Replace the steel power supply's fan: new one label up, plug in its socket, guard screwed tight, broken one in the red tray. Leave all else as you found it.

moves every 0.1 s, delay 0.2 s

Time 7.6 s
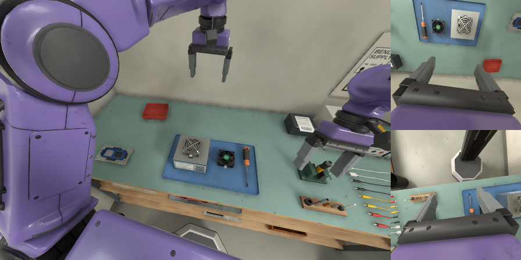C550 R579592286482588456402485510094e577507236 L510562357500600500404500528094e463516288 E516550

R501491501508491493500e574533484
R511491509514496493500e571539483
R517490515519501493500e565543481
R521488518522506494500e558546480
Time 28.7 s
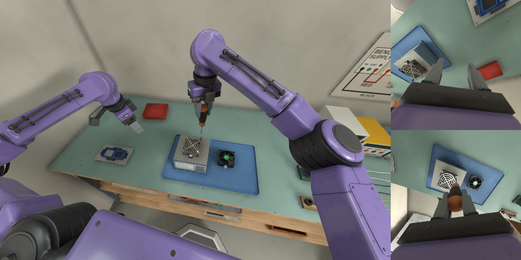C550 R506591343499600500599501517028e565560288 L438612346516598513437500577056e374573277 E516550

R500499500500584500500
R500499500500585500500e497474492
R500499500500585500500
R500499501499585500500e493477491
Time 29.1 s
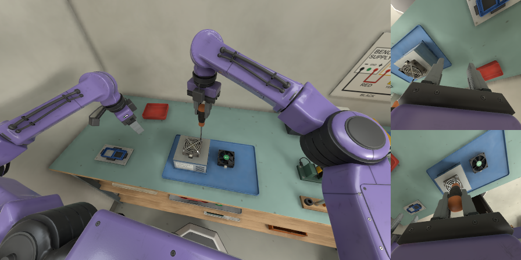C550 R506591343500600501576501435028e566551285 L438612346516598513437500577056e374573277 E516550

R500499501499585500500
R500499501499585500500e489478491
R501499501500585500500
R501499501500585500500e489480490
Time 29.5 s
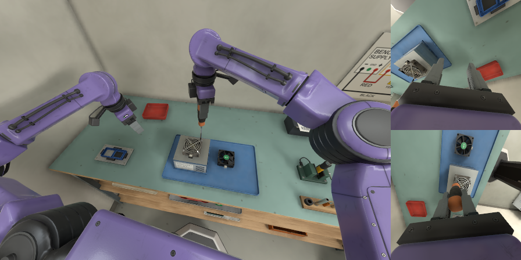C550 R506591343500600500496500400028e563544283 L438612346516598513437500577056e374573277 E516550

R501499501500584500500
R501499500499584500500
R501499500499585500500e487483490
R501499500499585500500
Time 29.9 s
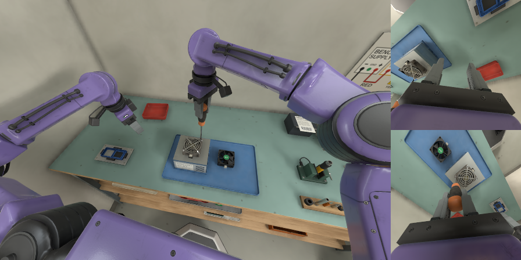C550 R506591344500600499420500440028e559538279 L438612346516598513437500577056e374573277 E516550

R501499500500585500500
R502500500500584500500e485484489
R501500500500584500500
R501499499499585500500
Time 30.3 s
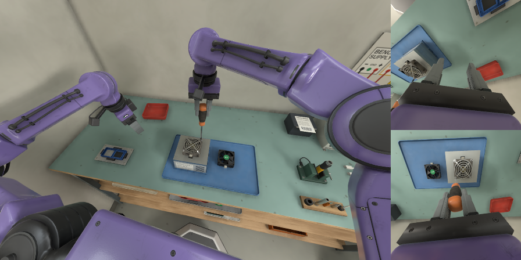C550 R506591344499600499403500525028e555533276 L438612346516598513437500577056e374573277 E516550

R501500499499581500500e489491492
R501502500500560500500
R501506500500532500500
R501506500500490500500e507505505
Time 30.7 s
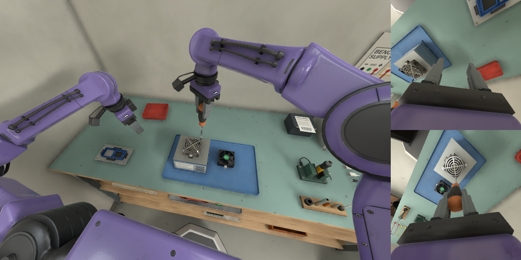C550 R506591343499600499454500589028e551529273 L438612346516598513437500577056e374573277 E516550

R500504500500456500500e513510510
R500504500500431499500e516515513
R500504501500420500500e516517514
R500504502500416500500e516518514
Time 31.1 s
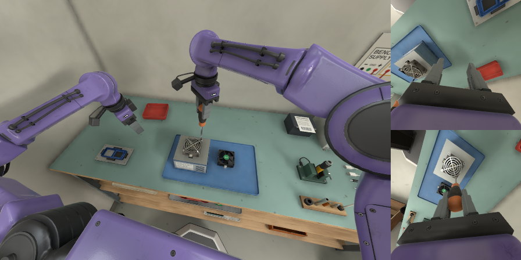C550 R506592344499600500435500576028e554531275 L438612346516598514437500577056e374574278 E516550

R499502501500415501500e516518513
R499501500500415501500
R499501500500414501500
R499501500500414501500
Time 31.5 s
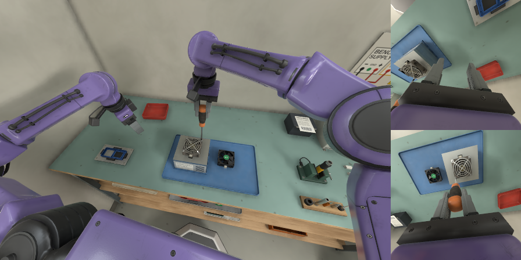C550 R506592344501600499400501498028e558536278 L438612346516598514437500577056e374573277 E516550

R499501500500414501500
R499501500500414501500e513520510
R499501500500414501500
R500501500500414501500e513525511
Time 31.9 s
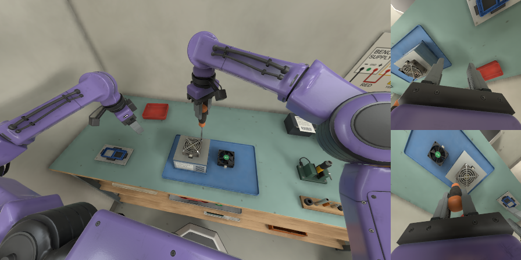C550 R506592343502600500439501421028e561541281 L438612346516598513437500577056e374573277 E516550

R500501500500414501500
R500501500500414502500e511526511
R500501500500415502500
R500501500500415502500e509529510
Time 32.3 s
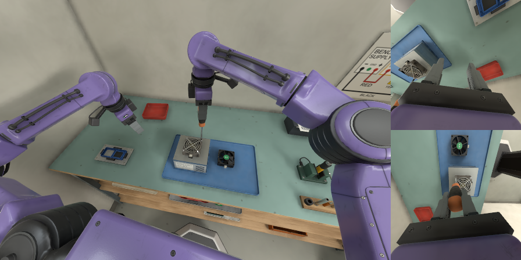C550 R506592343502600501524500403028e564547284 L438612346516598513437500577056e374573277 E516550

R500501499500415501500
R500501500500414501500e503531509
R500501500500414501500
R500501500499414501500e499532506
